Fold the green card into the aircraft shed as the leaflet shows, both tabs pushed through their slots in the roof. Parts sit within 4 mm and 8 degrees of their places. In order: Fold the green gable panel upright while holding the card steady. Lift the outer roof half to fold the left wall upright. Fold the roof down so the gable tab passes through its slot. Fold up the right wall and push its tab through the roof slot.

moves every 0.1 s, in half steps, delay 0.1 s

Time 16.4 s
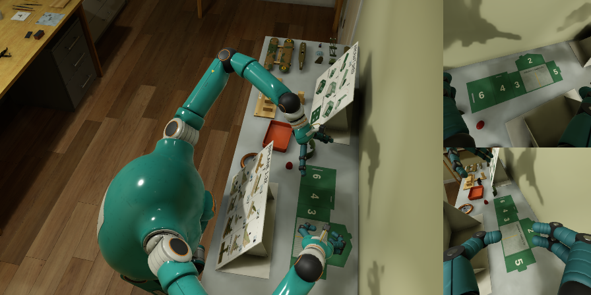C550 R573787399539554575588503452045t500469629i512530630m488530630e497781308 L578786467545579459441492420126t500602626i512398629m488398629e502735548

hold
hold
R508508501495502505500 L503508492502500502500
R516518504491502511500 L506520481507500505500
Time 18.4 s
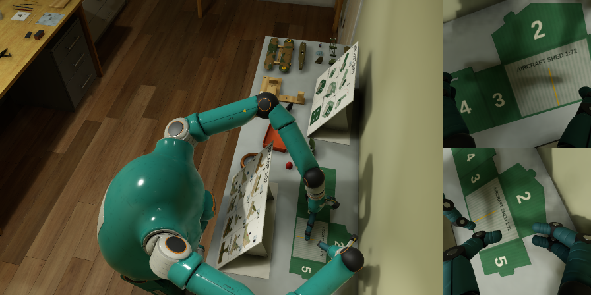C550 R591839405503587550583526450045t500469629i512530630m488530630e525794337 L584845441521597487441502419126t500602626i512398629m488398629e534750502

hold
L500500500
L500502500
L494514499
L486530500
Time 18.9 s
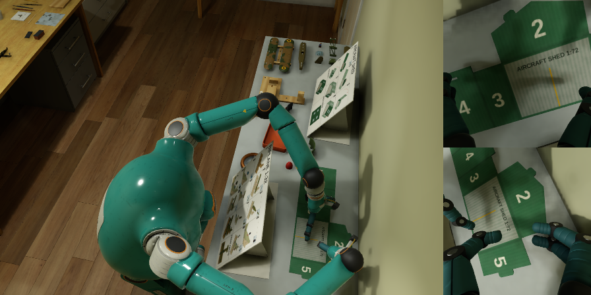C550 R591839405503587550583526450045t500469629i512530630m488530630e524794337 L584846441521597487441502419126t500602626i512398629m488398629e534750502

L488538501
L494540501500502500500
L496534500
L498526500
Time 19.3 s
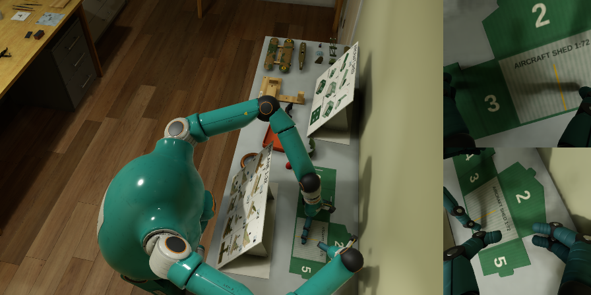C550 R591839405503587550583526450045t500469629i512530630m488530630e524794337 L581853441521597487441502420126t500602626i512398629m488398629e535753501

L492516503500502500500
L481516506500504502500
L465516510500506502500
R502502502 L452516512500510502500
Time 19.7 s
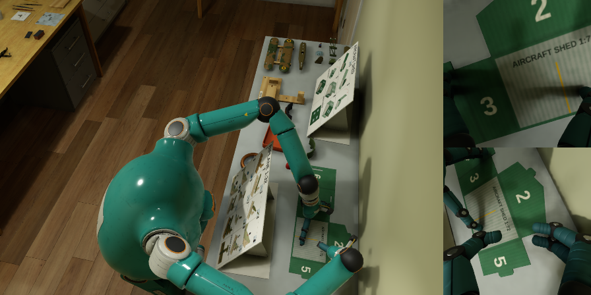C550 R590839405503587550583526450045t500469629i512530630m488530630e524794337 L580855441521597486439502420126t500602625i512398629m488396627e535754501

R501510512500498500500 L454516511502508502500m500502502
R502522520500496500500 L469516510502506502500
R502530516 L487518507m500503502
R501530508500498500500 L502522504m500504503
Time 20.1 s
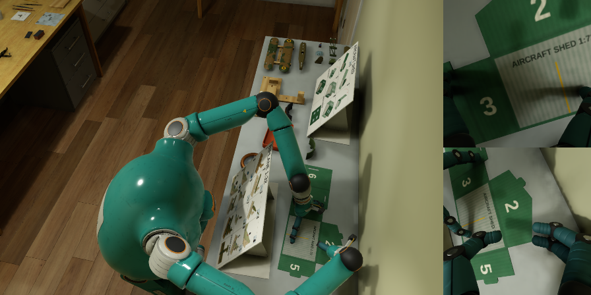C550 R591842407502587550583526451045t500469629i512530630m488530630e525795339 L573855443520597485435502424126t500602625i512398629m488395627e534751504

R502518502
Lm500504503
R504502500 Lm500505503
Lm500505504
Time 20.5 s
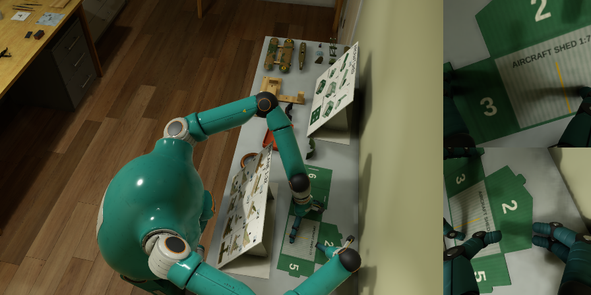C550 R590846408502587550584526452045t500469629i512530630m488530630e525797340 L573855443520597485435502424126t500602625i512398629m488396627e534751504

hold
L500522502
R504500500 Lm500505504
R506500501 Lt500499501m500506504
hold
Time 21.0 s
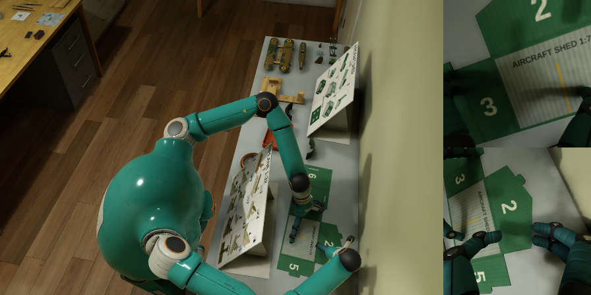C550 R591846408502587550584526452045t500469629i512530630m488530630e525797340 L573855443520597486435502424126t500602625i512398629m488396627e534751504

hold
Lm500506504
hold
R504504500
R508512499500498500500 Lm500506504
R508518499
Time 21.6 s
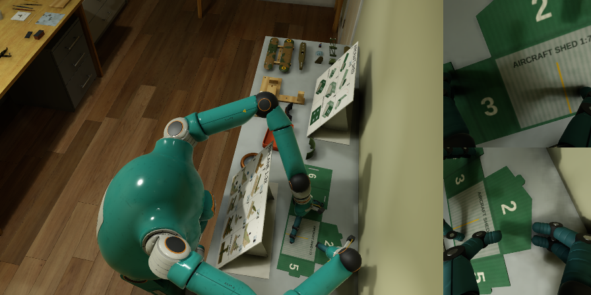C550 R591846409502587550584526452045t500469629i512530630m488530630e526797340 L573855443520597486435503424126t500603625i512398629m488397628e534751504

R506518501
R502514500 Lt500498501
Lt500498502
hold
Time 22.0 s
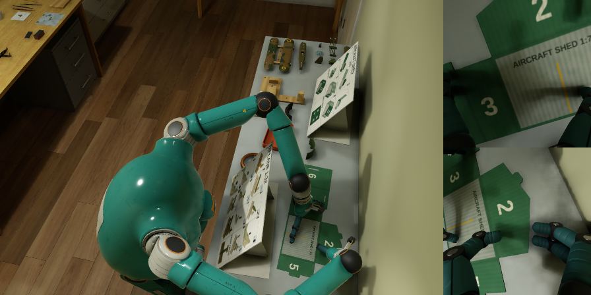C550 R592849409502587550584526453045t500469629i512530630m488530630e526799342 L573855443520597486435503424126t500603625i512398629m488397628e534751504

Lt500497502
Rm500501501 Lt500497502
R498506502 Lm500506504
R489506505 Lt500497502
R485506508
R489504507
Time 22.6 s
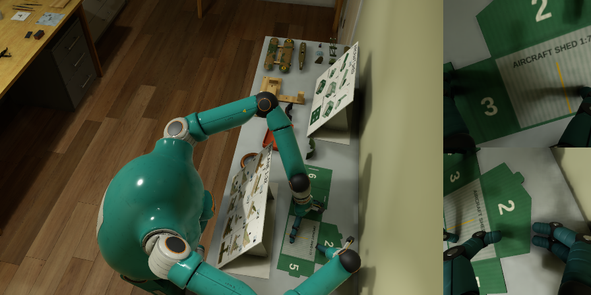C550 R591849409502587550584525453045t500468629i512530630m488530630e525799341 L573855443520597486435503424126t500603625i512398629m488397628e534751504

R491500507
R491492507m500499501
R491486507m500497500
R491480507m500494499 Lm500507505
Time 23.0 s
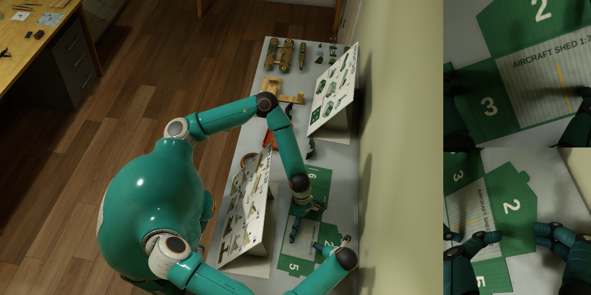C550 R589848410502587549584525452048t500468629i512530630m488536632e525799340 L573855443520597486435502424126t500602625i512398629m488397628e534751504

R489476509m500492498
R487474509m500489498 Lt500496503
R483472510500498502500m500487497
R478472512m500485497
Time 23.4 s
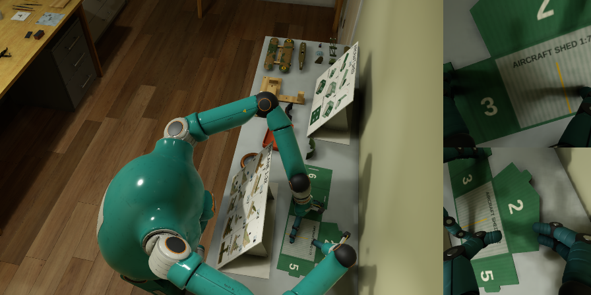C550 R587843411502587549584525452049t500469629i512530630m488539633e524796338 L573855443520597486435502424126t500602625i512398629m488397628e534751504

R475476511m500483496
R472482513m500482495
R483486506m500482496
R508490497m500485497
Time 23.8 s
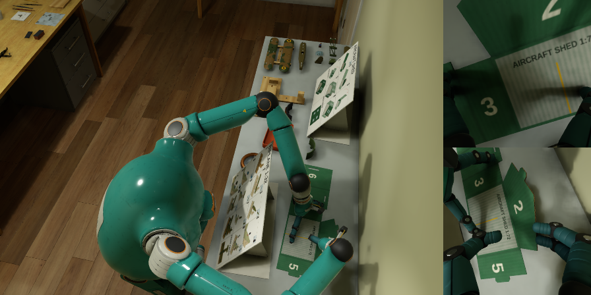C550 R583837412503587549585524452047t500469629i512530630m488534630e524793336 L573855443520597486435502424126t500602625i512398629m488397628e534751504

R536504488m500491499
R555524480m500504502
R548546482500500502500t500511500i500492500m500495503
R529560489498500502500t500514500i500488500m500496503
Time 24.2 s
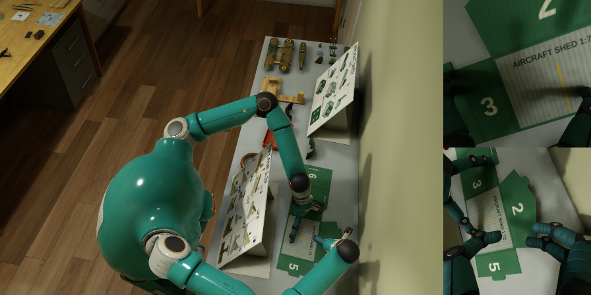C550 R590839409501587549584526453040t500469629i512530630m488522629e526794341 L573855443520597486435502424126t500602625i512398629m488397628e534751504

R502554498498498500500i500488500
R479534504496498498500t500509500i500489500m500495500 Lm500508505
R469514506501496490500t500497499i500499499m500498499
R469500504508492483500t500501497i500497497m500494497e471504452
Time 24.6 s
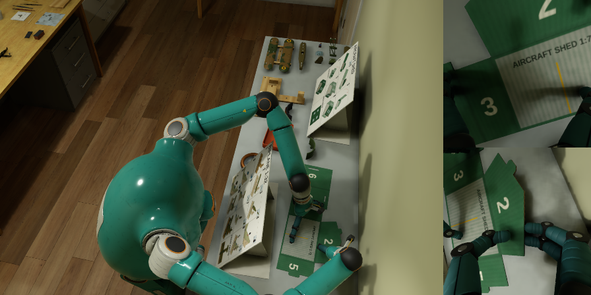C550 R590848409500588548585525454018t500482630i512518631m488516631e526798341 L573855443520597486435502424126t500602625i512398629m488397628e534751504

R473494503513490477500t500507494i500493495m500490495 Lm500508505
R478492501517490476500t500513491i500488493m500487493
R480494502519490474500t500510494i500490495m500491495 Lt500495503
R479494504519492474500t500509497i500490497m500490497
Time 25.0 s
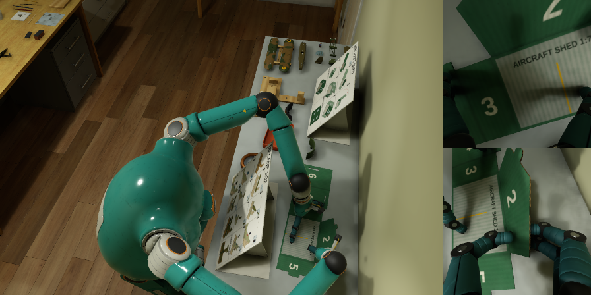C550 R584846410511582556591514461005t500488624i512512627m488508627e518800330 L573855443520597486435503424126t500602625i512398629m488398629e534751504

R478494501519492474500t500504501i500494500m500493499
R478496501521490474500t500502502i500497501m500495500
R482500502519490474500t500498502i500500501m500497500 Lm500507505
R484500502517492478500t500497502i500503502m500499501
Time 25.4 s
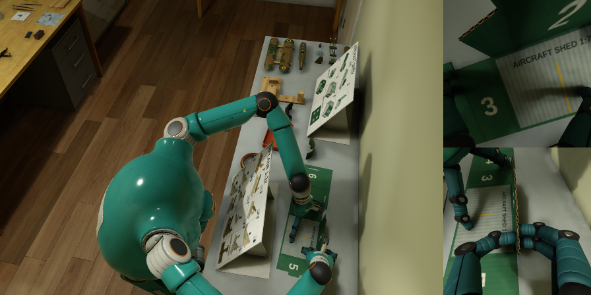C550 R579844411523570568595500468000t500491625i512508627m488506628e509804322 L573855443520597486435503424126t500602625i512398629m488398628e534751504

R488500501512496483500t500496502 Lt500496504
R496502502507498493500t500496502i500503502m500500501
Rt500497503i500504502m500506501 Lm500508506
Rm500507501 Lt500495504
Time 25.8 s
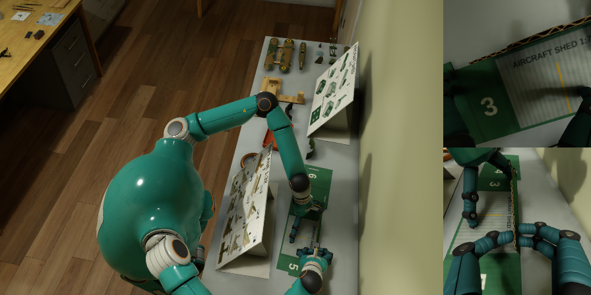C550 R577843411528560575595490472005t500487628i512510629m488508630e503808318 L573855443520597486435502424126t500603625i512398629m488397628e534751504

Rt500506501i500496501m500501500
Ri500500501m500499500
Rt500506500i500500499m500499500
Rt500504500i500501499 Lt500494504
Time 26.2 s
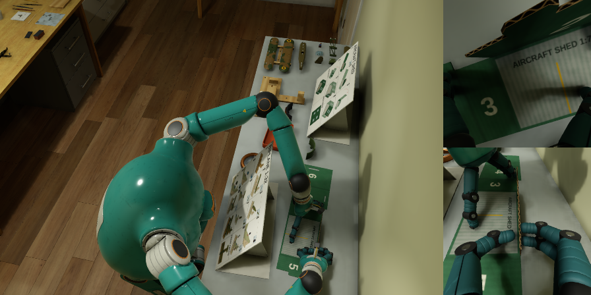C550 R577843411528560575596491472004t500491630i512512631m488512631e504808318 L573855443520597486435502424126t500603625i512398629m488397628e534751504

Rt500500499i500497499m500498499 Lm500509506
Rt500504496i500492497m500494497
Rt500510492i500488494m500489494
Rt500514489i500486491m500486491
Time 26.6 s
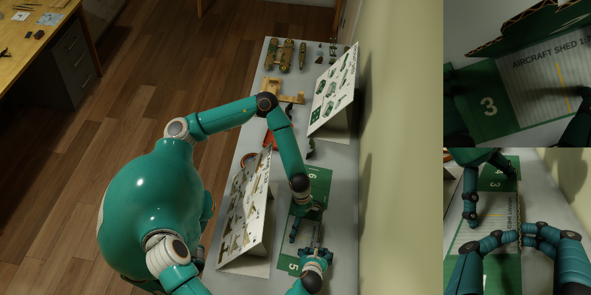C550 R577843411528560575596491472001t500493628i512511630m488511630e504808318 L573855443520597486435502424126t500602625i512398629m488397628e534751504

Rt500512491m500488493 L500512502
Rt500513490i500486492m500487492 L500492502m500509506
Rt500513491 L500466500e489474509
L500440500t500498502
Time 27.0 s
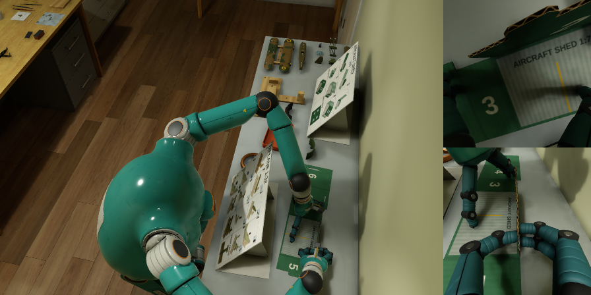C550 R577843411528560575596491472000t500495627i512509630m488509630e504808318 L573853443520597486435502424126t500598628i512398629m488403632e533748504

L498442500t500503498m500496498
L498472500t500505497m500493496
L500496500t500504497m500493495
hold
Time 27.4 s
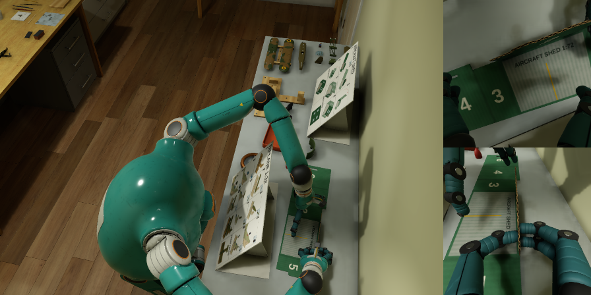C550 R577843411528560575596491472000t500495627i512509630m488509630e504808318 L573844443520597486435502424126t500600627i512398629m488401631e531744506

hold
hold
hold
R496506500 L500504500
hold
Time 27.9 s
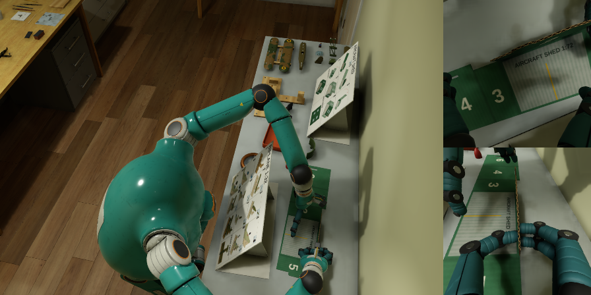C550 R577843411528560575596491472000t500495627i512509630m488509630e504809318 L573843443520597486435502424126t500602626i512398629m488398629e531744507

L500504500
hold
hold
hold
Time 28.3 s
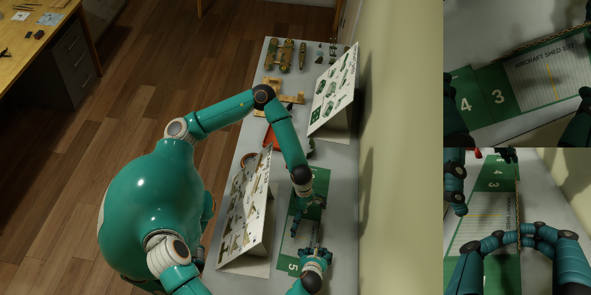C550 R577843411528560575595491472000t500495627i512509630m488509630e503809318 L573844443520597486435502424126t500602626i512398629m488398629e531745506

Re504482496
Re507466493
Re509462495
Re509462495
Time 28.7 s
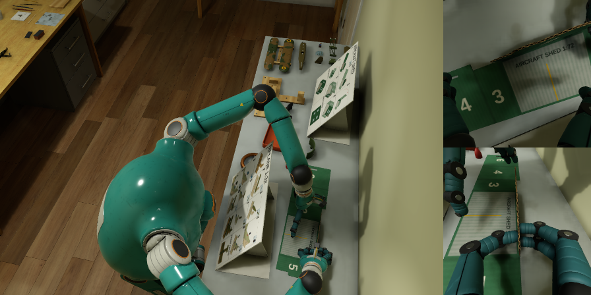C550 R577843411528560575596491472000t500495627i512509630m488509630e504805317 L573844443520597486435502424126t500602626i512398629m488398629e531745506

Re508468497
hold
hold
hold
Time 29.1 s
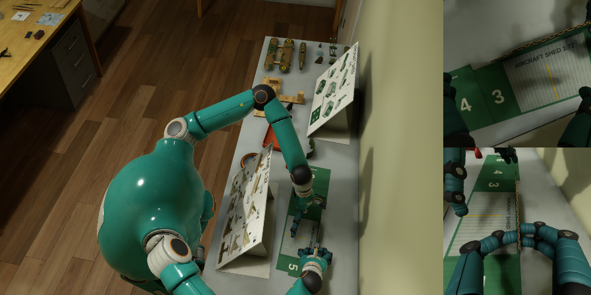C550 R577843411528560575596491472000t500495627i512509630m488509630e506799316 L573844443520597486435502424126t500602626i512398629m488398629e531745506

hold
Lt500496504i500504503m500504503
Lt500487511i500513510m500513510
Lt500479517i500522515m500521515
Lt500478516i500522514m500522514
Li500517509m500517509
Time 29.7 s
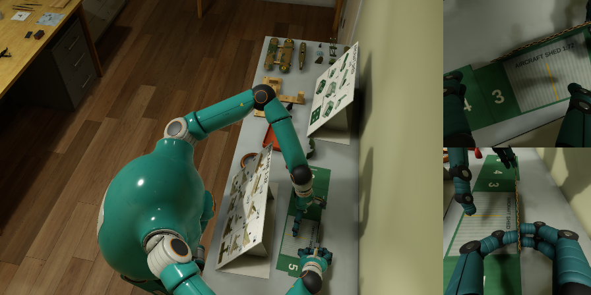C550 R577843411528560575596491472000t500495627i512509630m488509630e506798316 L573844443520597486435502424126t500587639i512413640m488413640e531745506

hold
hold
hold
L503490508t500499500
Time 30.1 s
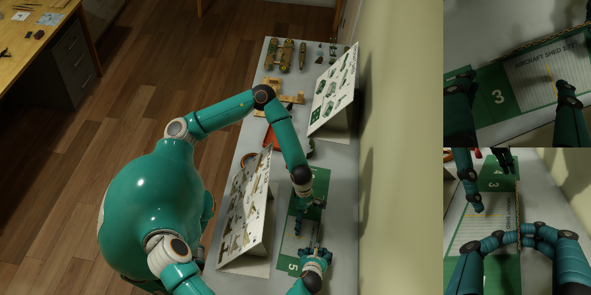C550 R577843411528560575596491472000t500495627i512509630m488509630e506798316 L573844443520597486435502424126t500576646i512425646m488425646e531745506

L507480523498500500500t500495500i500505501m500505501
L513470546494500499500t500488499i500513500m500513500
L518464567488500501500i500513500
L521466581480502502500t500491499i500511499m500510499
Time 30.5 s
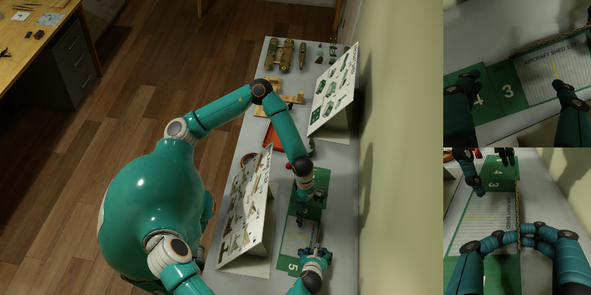C550 R577843411528560575596491472000t500495627i512509630m488509630e506799316 L575839450520596483435500424115t500567646i512435647m488435647e529743513

L522472585472502501500t500493500i500511500m500511500
L524480587466502500500t500494500i500512500m500512500
L526488586466500502500t500494500i500513500m500512500e456550600
L530496586466500502500t500494500i500512496m500512497e460552580
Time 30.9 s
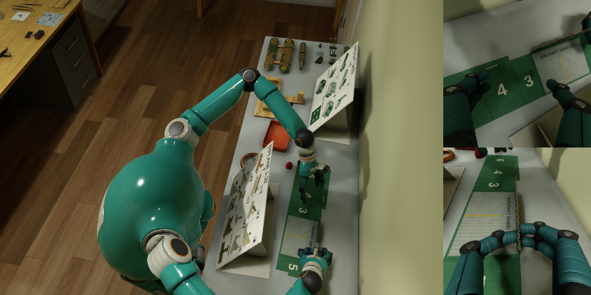C550 R577843411528560575596491472000t500495627i512509630m488509630e506799316 L581833470518589458434479428090t500557645i512451647m488450647e519753542

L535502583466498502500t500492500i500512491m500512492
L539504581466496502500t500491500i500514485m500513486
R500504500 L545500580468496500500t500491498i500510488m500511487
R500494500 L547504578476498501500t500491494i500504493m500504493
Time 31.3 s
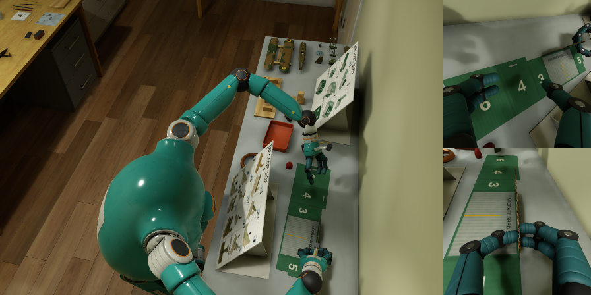C550 R577843411528560575596491472000t500495627i512509630m488509630e506799316 L590832487518576437437460434063t500547645i512468633m488467634e514766554

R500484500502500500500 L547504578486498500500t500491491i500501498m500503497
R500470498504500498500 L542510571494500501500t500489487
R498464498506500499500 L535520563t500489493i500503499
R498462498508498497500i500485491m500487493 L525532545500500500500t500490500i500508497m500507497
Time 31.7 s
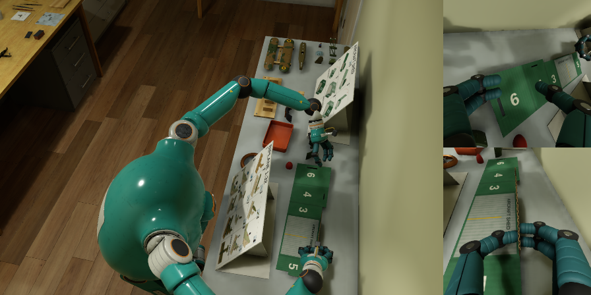C550 R577839411528558576595491472000t500495628i512509630m488509629e505798315 L598834501517571432437454437049t500535634i512469631m488469631e516772553

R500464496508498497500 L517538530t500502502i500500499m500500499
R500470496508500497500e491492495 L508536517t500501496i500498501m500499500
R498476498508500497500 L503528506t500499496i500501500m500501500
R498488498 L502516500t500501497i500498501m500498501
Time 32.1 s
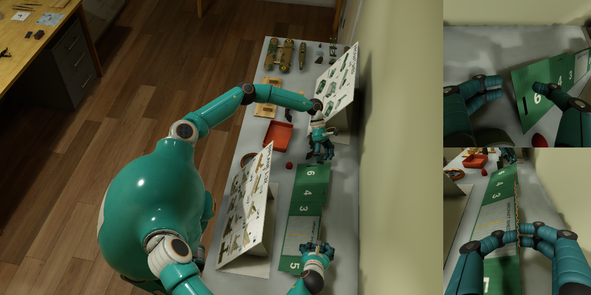C550 R577831410529553580595491472000t500494629i512508630m488508630e504796314 L602841506517571431437454437044t500532632i512471630m488471630e519778550

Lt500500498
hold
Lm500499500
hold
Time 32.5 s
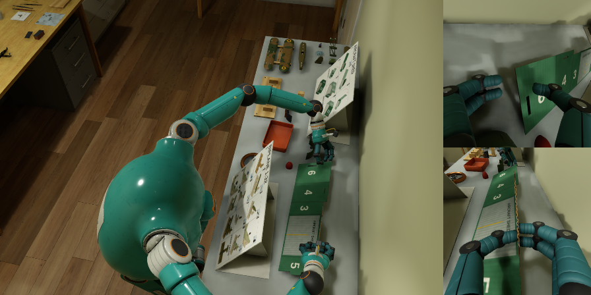C550 R576830410529552581595491472000t500494629i512508630m488508630e503796313 L602843506517571432437454437045t500531629i512470631m488469631e519779550

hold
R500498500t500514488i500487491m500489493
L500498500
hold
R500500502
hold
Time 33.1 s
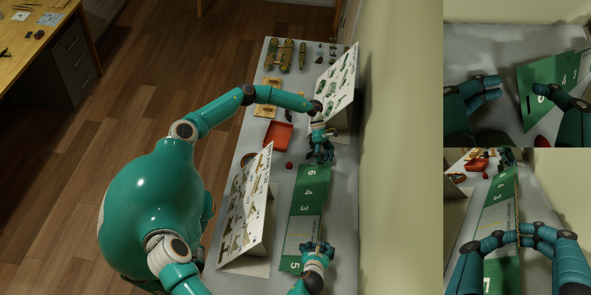C550 R576830410529552580595491472000t500494629i512508630m488508629e503796313 L602842506517571432437454437045t500531629i512470631m488469631e519779550

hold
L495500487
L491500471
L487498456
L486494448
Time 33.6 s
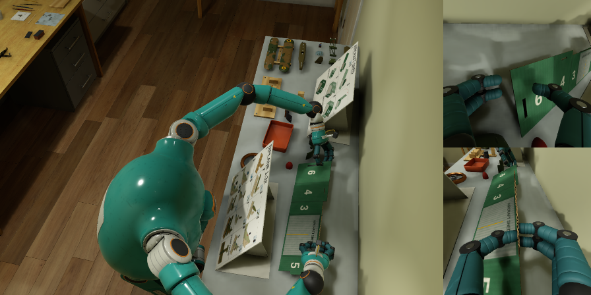C550 R576830411529552581595491472000t500494629i512508630m488508629e503796313 L601842503517571432437454437045t500531629i512470631m488469631e519779550

R500504500 L487474456e494470503
R502508500498500500500 L489452471
R502510500496500502500t500515487i500487492m500489494 L494438481
R500512502496500502500 L495436487502502502500
